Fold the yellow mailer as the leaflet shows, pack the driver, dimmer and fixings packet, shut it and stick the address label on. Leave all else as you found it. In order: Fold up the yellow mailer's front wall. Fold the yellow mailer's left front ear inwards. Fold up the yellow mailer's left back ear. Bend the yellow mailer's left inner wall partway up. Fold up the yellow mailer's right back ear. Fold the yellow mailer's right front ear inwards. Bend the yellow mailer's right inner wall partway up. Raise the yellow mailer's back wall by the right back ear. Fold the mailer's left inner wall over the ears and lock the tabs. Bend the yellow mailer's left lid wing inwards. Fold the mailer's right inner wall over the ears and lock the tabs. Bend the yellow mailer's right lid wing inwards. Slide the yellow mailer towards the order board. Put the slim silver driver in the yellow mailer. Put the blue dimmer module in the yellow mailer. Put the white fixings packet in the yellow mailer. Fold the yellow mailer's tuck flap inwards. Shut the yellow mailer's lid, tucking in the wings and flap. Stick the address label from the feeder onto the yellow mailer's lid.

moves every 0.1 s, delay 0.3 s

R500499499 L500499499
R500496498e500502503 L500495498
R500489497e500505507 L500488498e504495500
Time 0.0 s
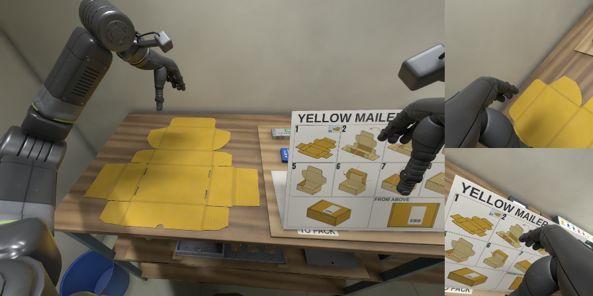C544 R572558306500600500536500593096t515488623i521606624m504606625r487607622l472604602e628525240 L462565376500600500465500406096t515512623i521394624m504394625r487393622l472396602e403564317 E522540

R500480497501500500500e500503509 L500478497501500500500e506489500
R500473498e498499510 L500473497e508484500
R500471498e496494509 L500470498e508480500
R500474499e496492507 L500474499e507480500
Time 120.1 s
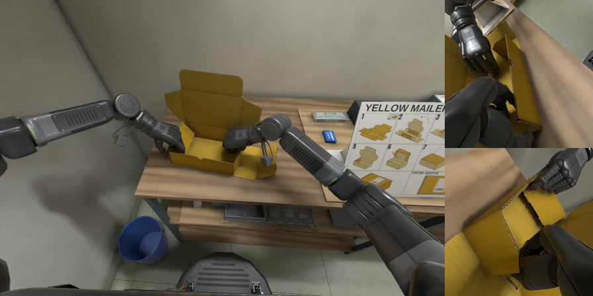C551 R512640362494596528401492507000t517543623i518558627m505552624r487550620l473552609e589604294 L458632353500600502400500504024t515479624i515426624m506454573r490459562l479460558e390563298 E502550

Lr500500502
hold
Lt500497499i500507499
hold
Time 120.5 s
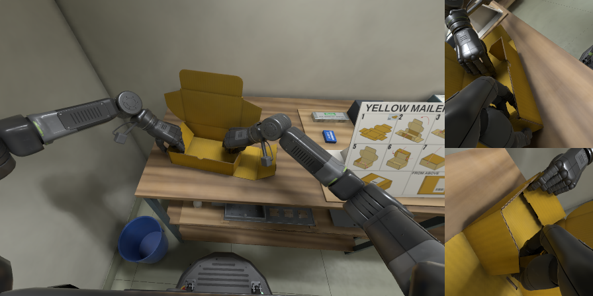C551 R512640362494596528401492507000t517543623i518558627m505552624r487550620l473552609e589604294 L458633354500600501401500511018t515475624i515429625m506454570r490459559l479460556e392563300 E502550

Lt500497500
hold
hold
hold
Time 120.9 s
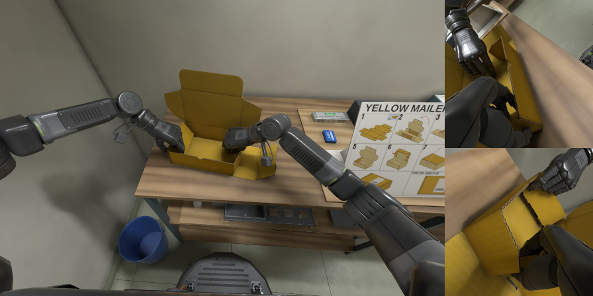C551 R512640362494596528401492507000t517543623i518558627m505552624r487550620l473552609e589604294 L458633354500600501401500511017t515474623i515430625m506454570r491459559l479460556e392563300 E502550

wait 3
L494507505
hold
hold
L496506504
L498506503
L500505502t500496499i501506499l500500501
L502504501499500500500t500495499i501507499
Lt501493499i501507499
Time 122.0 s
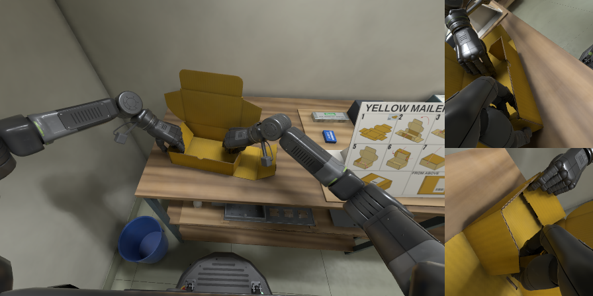C551 R512640362494596528401492507000t517543623i518558627m505552624r487550620l473552609e589604294 L458633354500600501401499511016t515473624i515430625m506454570r491459559l479460556e392563300 E502550

Lt501491498i501507499l501500500
Lt501489498i501507499m500501499
Lt501487497i501508498l500500499
Lt501486497i501509498m500501498r499500501
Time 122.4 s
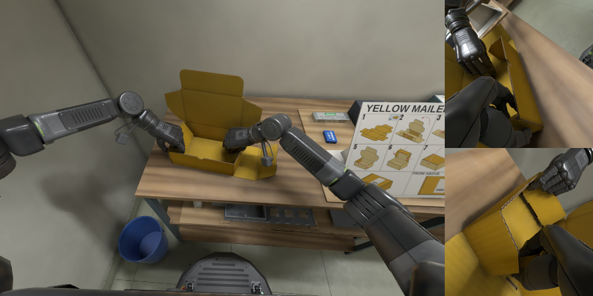C551 R512640362495596528401492507000t517543623i518557627m505552624r487550620l473552609e590604293 L459633353499600501401499511014t515474624i516434624m506455570r491459559l478460556e393563300 E502550

Lt502485496i501510497
Lt502483495i501510497l501499499
Lt502482495i501511497m500500498
Lt502481495r500500501
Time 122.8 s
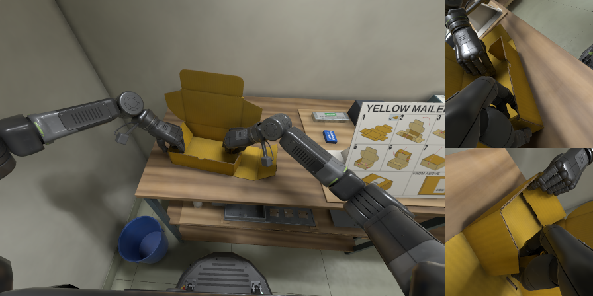C551 R512640362495596528401492507000t517543623i518557627m505552624r487550620l473552609e590604293 L459633353499600501401499511012t515473624i516436624m506456570r490459559l478460556e393563300 E502550

L500505502t502480494i501512496l500500499
L498508503t503479494i502513496m500501498r500501500
L497511503t503478493i502514495r500501500l500500499
L495514504t503477492m500501498r500501500
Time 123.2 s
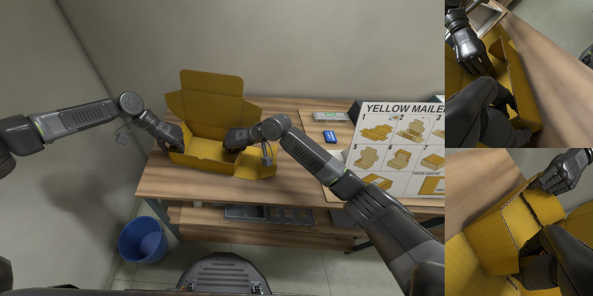C551 R512640362495596528401492507000t517543623i518557627m505552624r487550620l473552609e590604293 L459633353499600501401499511012t515473624i516437624m506455568r490458559l479459555e393563300 E502550

L494515504t502478493i503517494r499500500l501500499
L493514504t502477492i503518493m500501498
Lt502476492i503518493r500501500l500499499
Lt502475492i503519493
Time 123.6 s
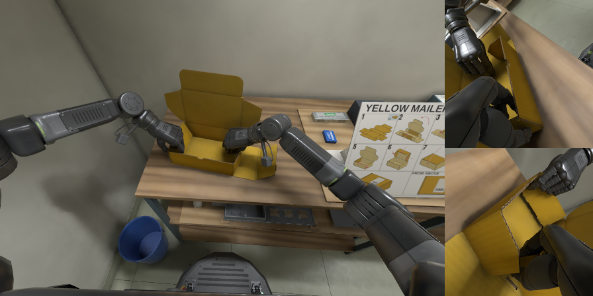C551 R512640362494596529401492507000t517543623i518558627m505552624r487550620l473552609e590604294 L459634354499600502401499512011t516473624i516439624m506455567r490458558l478460554e393564301 E502550

Lt502474491i503519492r500501500
Lt502472491i503520492m500501498l501500499
Lt503471490i504521491
hold
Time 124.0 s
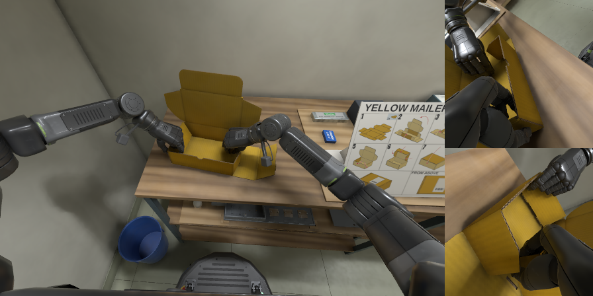C551 R512640363494596529401492507000t517543623i518558627m505552624r487550620l473552609e589604294 L459634354498600503401498512011t516473623i516440623m507454566r490457557l478459553e393564301 E502550

Lt503469489i504522490r500501500l500500499
hold
L494510503498498502500e501498502
L494508502498498506500
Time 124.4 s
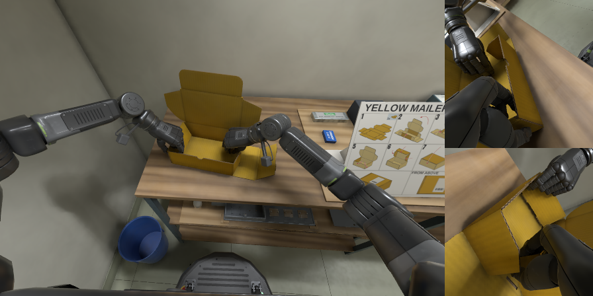C551 R512640363494596529401492507000t517543623i518558627m505552624r487550620l473552609e589604294 L459634354498600502401498512010t516473624i517441623m507453566r490456556l478459552e393564301 E502550

L495505501499499509500
L496503500499499509500
L497500500499499509500
L498497499500500509500
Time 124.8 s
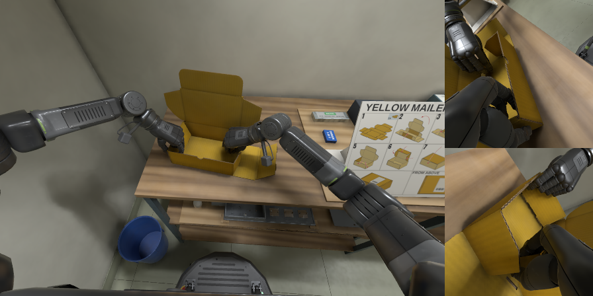C551 R512640362494596528401492507000t517543623i518558627m505552624r487550620l473552609e589604294 L458634354493600503401493511009t516471624i519441624m507453565r490457556l478459551e394561302 E502550

R504521497 L498497499500500506500t502475489i502524488m500501498
hold
hold
hold
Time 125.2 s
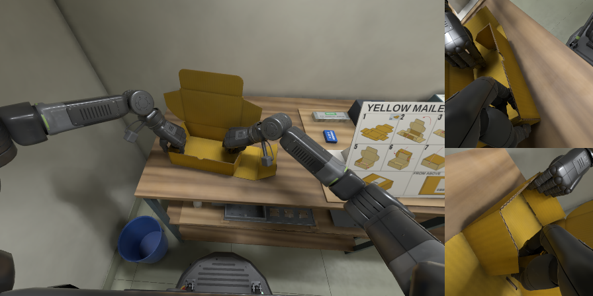C551 R512640361494596528401492507000t518543623i518557627m505552624r487550620l473552609e590604293 L458634353479598503403478510005t517467623i519440624m507454565r490457556l478459551e396558303 E502550

hold
L499499502500500502500
L499500501501500504500
L499500501501499505500
L500500501501499505500t502477491m500501499
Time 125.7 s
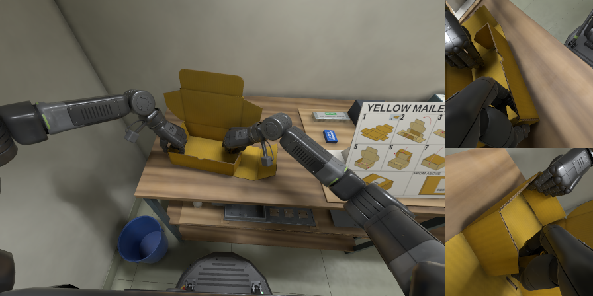C551 R512640361494596528401492507000t518543623i518557627m505552624r487550620l473552609e590604293 L458634352478597503403478511005t515467623i516440624m506454564r490457556l478459551e396557303 E502550

L500500501
L500500501500500502500
hold
hold
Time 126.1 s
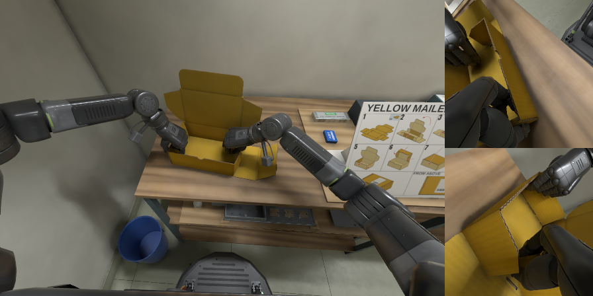C551 R512640361494596528401492507000t517543623i518557627m505552624r487550620l473552609e590604293 L458634353472596503405472510004t515466623i516441623m507455563r490457556l478459551e398556305 E502550

hold
L499503501
L499507501
L499510501
L499513500
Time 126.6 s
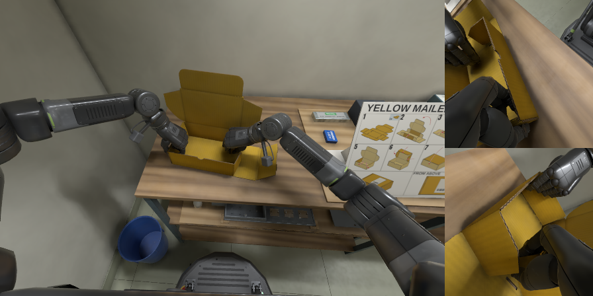C551 R512640361494596528401492507000t517543623i518557627m505552624r487550620l473552609e590604293 L458634353471596503405471510003t515466623i516441623m507455563r490457556l478459551e398556305 E502550

L498515500
L498517500t501477490i503519491r500500501
Lt503475490i503516493
L497515499
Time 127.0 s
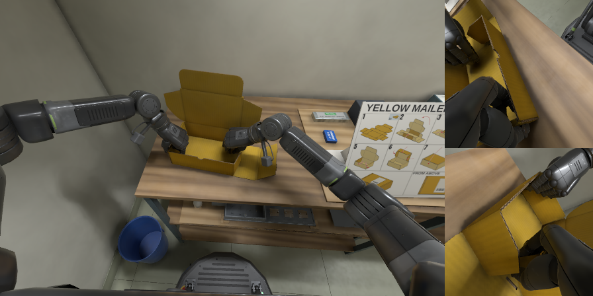C551 R512640362495596528401492507000t517543623i518557627m505552624r487550620l473552609e590604293 L458636353471596505405471509002t515467623i517445621m507455562r490457554l478459551e398557306 E502550

hold
hold
hold
L496515499t502480492i497506497
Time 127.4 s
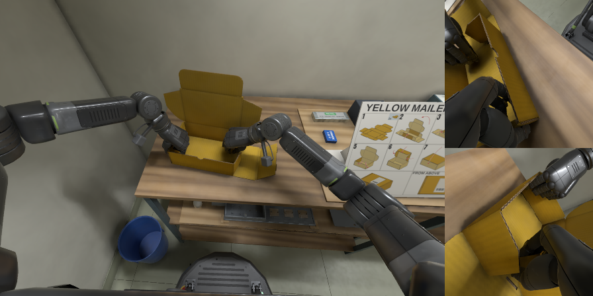C551 R512640362494596528401492507000t517543623i518558627m505552624r487550620l473552609e590604293 L458637354470595506405470509001t515468623i522449620m507455563r490457553l478459551e399558306 E502550

L496517499t502484494i496502499e502505501
L496519499t501487496i496499501
L496516500t502489497i498497501
L496512500t502491498i499498501
Lt502492498i500497501
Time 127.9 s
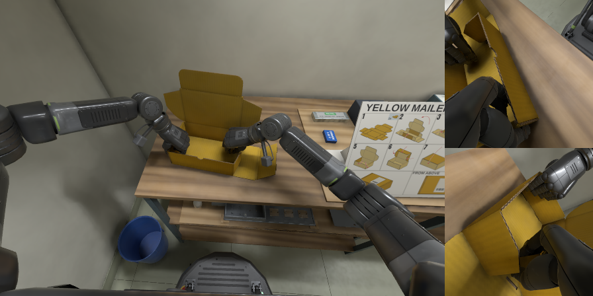C551 R512640362494596528401492507000t517543623i518558627m505552624r487550620l473552609e590604293 L458637354470595506405470510001t515469623i520450620m507455563r490457553l478459551e399558306 E502550

Li500497501
Lt502493499i500497501
hold
hold
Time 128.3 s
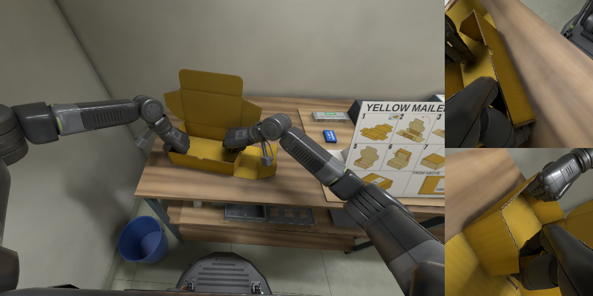C551 R512640362494596528401492507000t517543623i518558627m505552624r487550620l473552609e590604293 L458640353470595505405470510004t514470623i517446622m507455563r490456554l478459551e400558307 E502550

Lt501493499
Li499499501
hold
hold
hold
hold
Lt501493499
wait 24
L496502501
L497494503t501497500i500497501
L497486505498499498500m500500501r500501502
L498481507499498496500i500498500l501500501
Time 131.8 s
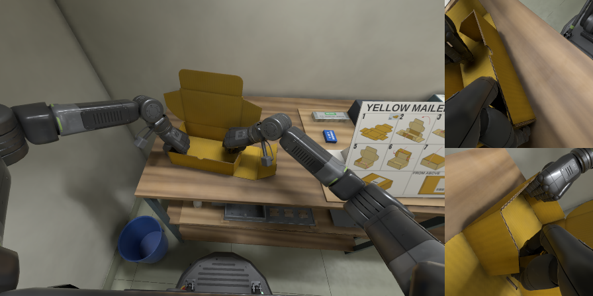C551 R512640362494596528401492507000t517543623i518558627m505552624r487550620l473552609e590604293 L458640353470595505405470510007t514471623i516442624m507455563r490456554l478459551e400558307 E502550

L497480509499498493500t500495499i500505499m500500501
L497483512499499490500m500500501
L497488516499500487500t501495499i501505499
L499494520498500484500i501505499
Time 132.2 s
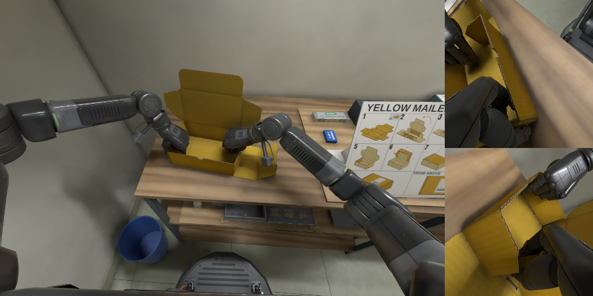C551 R512640361494596528401492507000t517543623i518557627m505552624r487550620l473552609e590604293 L458635353471596503405471511008t515470623i516437625m507455563r490456557l478459551e399557306 E502550

L500498523498499484500
L502501522499499487500e509512505
L502502515500500492500
L501501508t500498500
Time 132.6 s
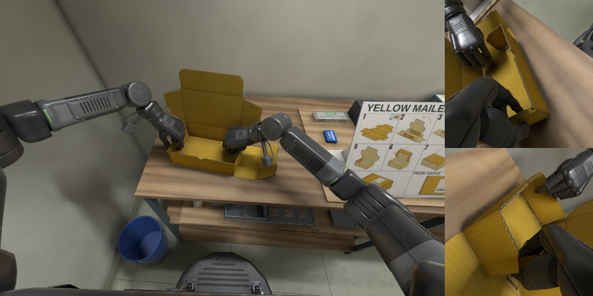C551 R512640362495596528401492507000t517543623i518557627m505552624r487550620l473552609e590604293 L458630359488599501401488511003t516465623i516439625m507455564r490457557l478459552e398560304 E502550

hold
hold
hold
L499505503t500491497i501512496m500500501r500501501l500500501
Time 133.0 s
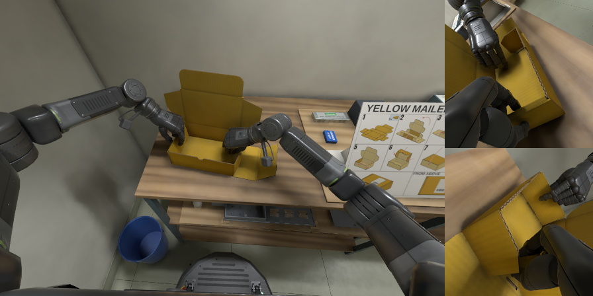C551 R512640362495596528401492507000t517543623i518557627m505552624r487550620l473552609e590604293 L459631364500600500401500511002t516464623i516440625m507455564r490457557l478459552e400563305 E502550

L499509503t502480492i504522491
L499512503t503475488i505527487m500500501r500500499
L498515502t503475488m500501500l500500499
L498515502i498524487m500501500
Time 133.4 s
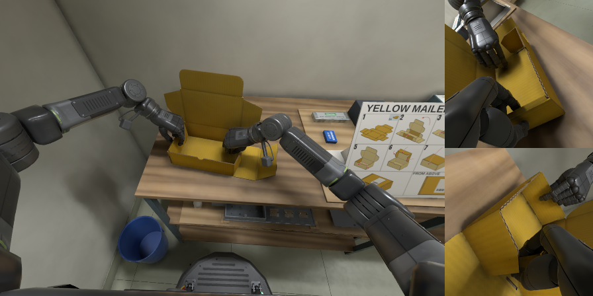C551 R512640362495596528401492507000t517543623i518557627m505552624r487550620l473552609e590604293 L459631364500600500401500511001t516463623i516440625m507455564r490457557l478459552e400563306 E502550

L498515502t502475489
R504522498 Lm500501501r500499499
Ll501499499
hold
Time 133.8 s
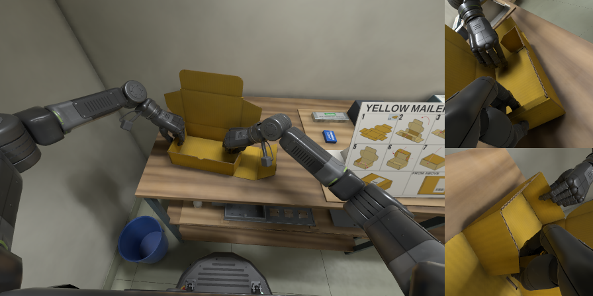C551 R512640362495596529401492507000t517543623i518558627m505552624r487550620l473552609e590604294 L459632365500600501401500511000t516463622i517445623m507454562r490458557l478459552e400564306 E502550

hold
L497516503t502479492i502519492
L497518503t502483494i502515494
L497520503t501485495i501512495
L497522502t501486496i500510496
Lt501487496i499508497
Lt501487496i500506497
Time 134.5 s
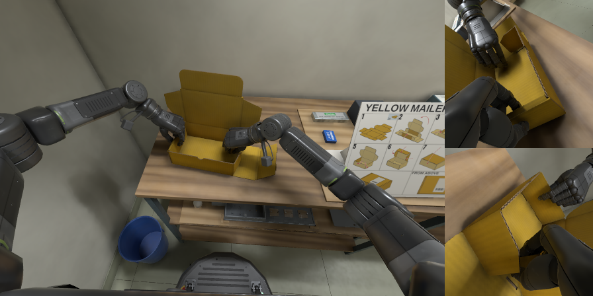C551 R512640363494596528401492507000t517543623i518558627m505552624r487550620l473552609e590604294 L459632365500600501401500511000t516464622i518446623m507454561r490457556l478458551e401565307 E502550

Lt501487496i500505498
Lt501487496i500504498
Lt501488496
hold
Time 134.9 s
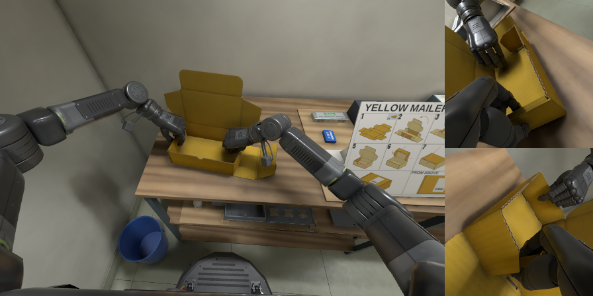C551 R512640363494596529401492507000t517543623i518558627m505552624r487550620l473552609e589604294 L460633366500600502401500511000t516466624i518448623m507454559r490457556l478458551e401565307 E502550

L494520502
Lt501488497i500503499
hold
hold
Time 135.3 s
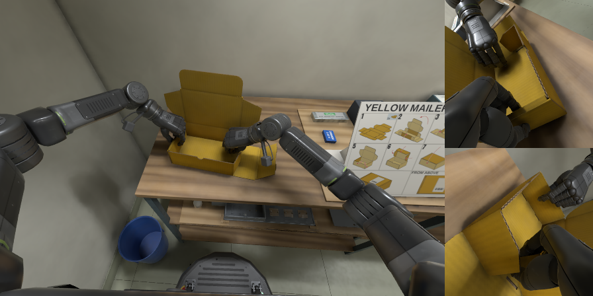C551 R512640363494596529401492507000t517543623i518558627m505552624r487550620l473552609e589604294 L460633366500600503401499511001t516467624i518448622m507455559r490457556l478458551e401565307 E502550

hold
hold
hold
hold
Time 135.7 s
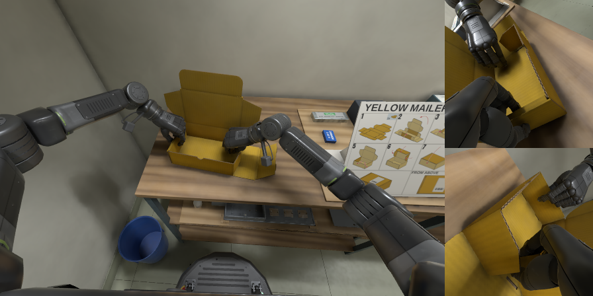C551 R512640363494596529401492507000t517543623i518558627m505552624r487550620l473552609e589604294 L460633366500600503401499511001t515467624i517447623m507455559r490457556l478458551e401565307 E502550

hold
hold
L494519502t501489497i500503499
L494521502i500502499
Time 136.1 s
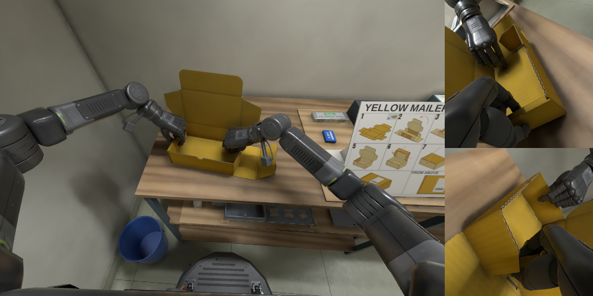C551 R512640363494596528401492507000t517543623i518558627m505552624r487550620l473552609e589604294 L460633366500600503401499511001t515467624i517447623m507455559r490457556l478458551e401565307 E502550

L494522502t501490498i500501500
L494523502t501491497
Li500500501
Lt501490497
Lt501490498
L493522502i500500499
hold
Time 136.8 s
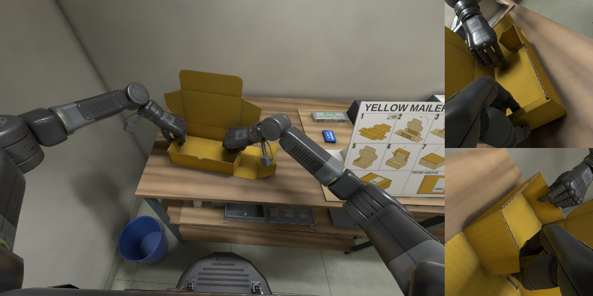C551 R512640363494596529401492507000t517543623i518558627m505552624r487550620l473552609e589604295 L460634366500600503401499511002t515469624i517447623m507455558r490457556l478458551e401565308 E502550

Lt501490498
hold
L493522501t501488497i500502500
L494523500
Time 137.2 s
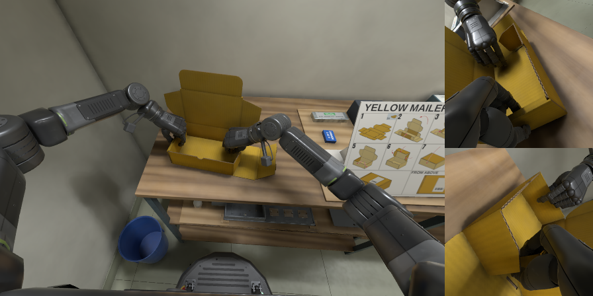C551 R512640363494596529401492507000t517543623i518558627m505552624r487550620l473552609e589604295 L460634366500600504401499511003t515469624i517447623m507455558r490457556l478458551e401565308 E502550

L495523499i500502499
L495524498
L496524498
R504523498 Lt501487496
hold
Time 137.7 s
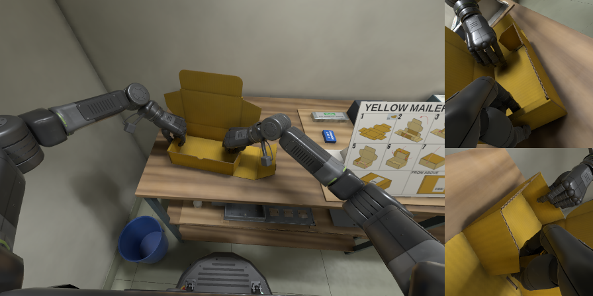C551 R512640363494596529401492507000t517543623i518558627m505552624r487550620l473552609e589604295 L460634366499600504401499511002t515469625i517448623m507455558r490457556l478458551e401565307 E502550

hold
L495523498
L495524498
L495525498
L495526498
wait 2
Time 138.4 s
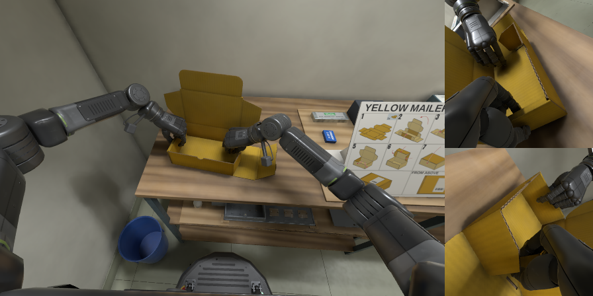C551 R512640363494596529401492507000t517543623i518558627m505552624r487550620l473552609e589604294 L460634366500600503401499511003t515470624i517449622m507455557r490457556l478458551e401566307 E502550

hold
L495520498t502488497i500499501r500500501l500500501
L494514499t501493498i499494502m499501511r500501502l501502502
L494509499t500499500i498489503m499501515r500501505l501503505
L495504500t500501500i498489502r500502505l501502507e498498499
R504522497 L496500501t501502500m500500515l500501506
L498499501m500499513r500500502
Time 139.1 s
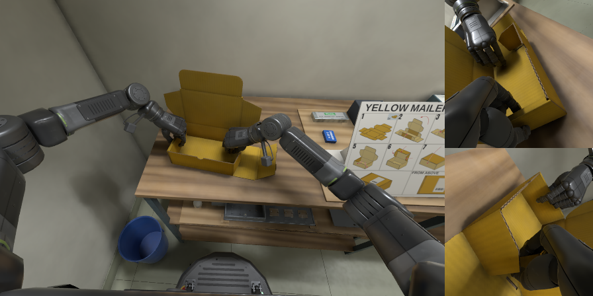C551 R512640362494596528401492507000t517543623i518558627m505552624r487550620l473552609e589604294 L460634365499600503401499511004t514470624i517445623m507456558r490457557l479459552e401565307 E502550

L499500501m500498511r500500502l500500502
Lm500498510
Lr500500502
Lm499497508r500500502
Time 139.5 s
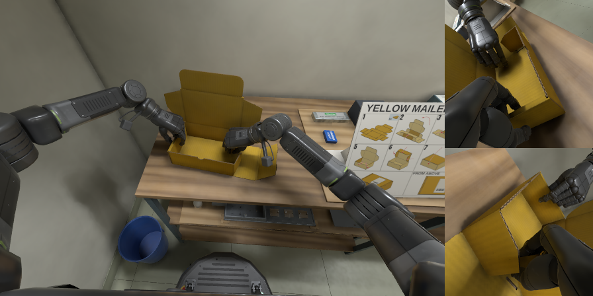C551 R512640362494596528401492507000t517543623i518557627m505552624r487550620l473552609e590604293 L459632364500600501401500510009t515471624i515435625m507458569r490459562l479461559e400563306 E502550

hold
Lm499497507r500501501
Lr500501501
L502507501t500496500i501504500m500499502
L502511501m500499500
L502514500i500504500
L501516500t500496500i500504500m500500503
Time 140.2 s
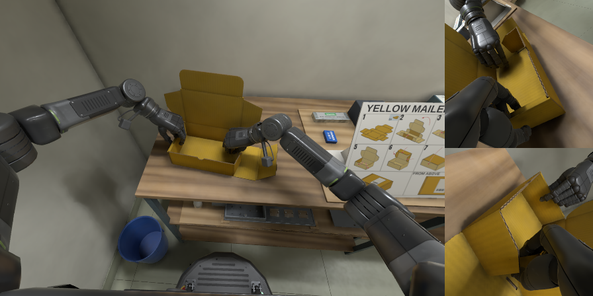C551 R512640362495596528401492507000t517543623i518557627m505552624r487550620l473552609e590604293 L459631364501600501401500510010t515471624i515436625m506457574r490460566l479461560e400563305 E502550

L500516500i500504500
Lt499501500i500504500
L499515499i501504500
Lt500501500i501504500
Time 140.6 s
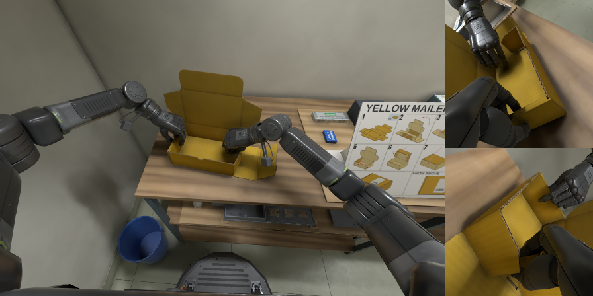C551 R512640362494596528401492507000t517543623i518558627m505552624r487550620l473552609e590604293 L459632365501600502401501510003t515467624i516441625m507457568r490460566l479461560e400564306 E502550

Li500504500
Li500504500
Lt501492498i501506498m499499507
Lt502480493i503517492m499499505r500500497l500500497
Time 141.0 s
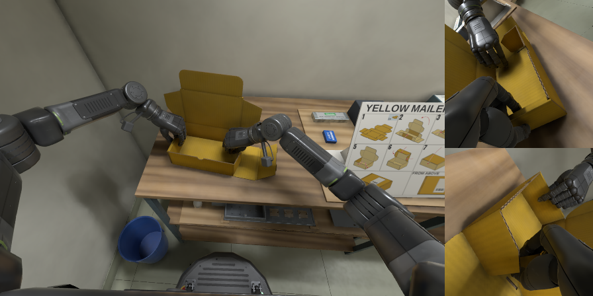C551 R512640362494596528401492507000t517543623i518558627m505552624r487550620l473552609e590604293 L460632365501600502401501510002t515469625i517445626m507457567r490460566l479461560e400564306 E502550

L498517499t503471488i505525486m500499502l501500497
L498519499t503475490i505522488m500499500r500500497
L498521499t503477491i504520490m500499500r500500497l501499497
L497523498i504518491
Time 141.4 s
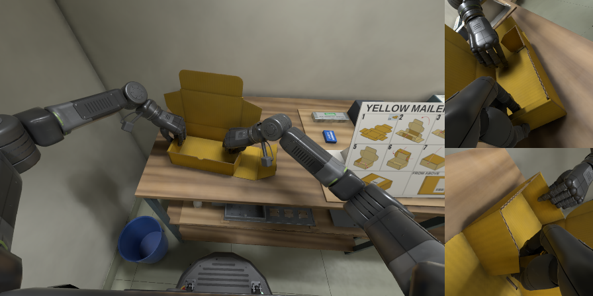C551 R512640362494596528401492507000t517543623i518557627m505552624r487550620l473552609e590604293 L460633365501600502401501510000t515467624i516447625m506457566r490460565l479461559e400565306 E502550

L497523498t502478492i503517492m500501501r500500497l500500498
Li503516492r500500497l500500498
Lt502478493i503515493m500501501l500500498
Lr499499498l500499498
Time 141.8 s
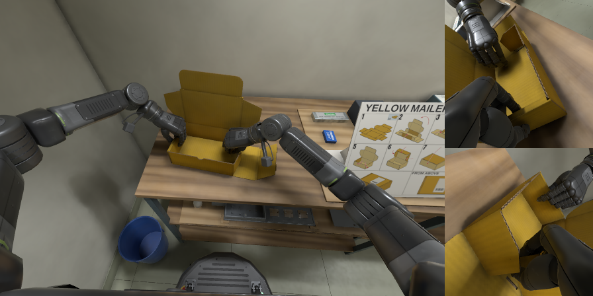C551 R512640362494596529401492507000t517543623i518558627m505552624r487550620l473552609e590604294 L460633365501600502401500510001t515468624i517450624m506454562r491460561l479460555e400565306 E502550

hold
hold
L494517499t502483495i502510496r500499499l500500499
L494514499t501494499i501503499m500500501r500500499
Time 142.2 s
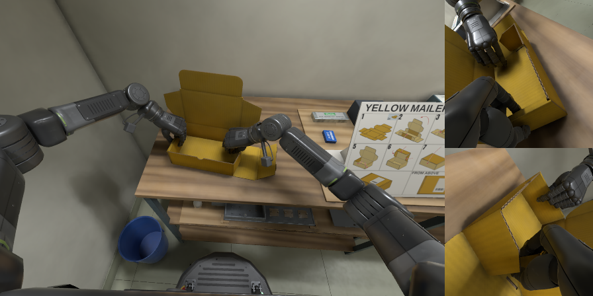C551 R512640362494596529401492507000t517543623i518558627m505552624r487550620l473552609e589604294 L460634365500600502401499510002t514469624i517451623m506454560r490459558l479459552e401565307 E502550

L494510500t500501500i500499500r500501500l500500501
L494507500t500501500r500501501l500500501
L494504501t500502500i499498500r500500501
L494499501t500502500i499498500
L494487500t501504499i499491500m500500502r500500502l501500501e495491499
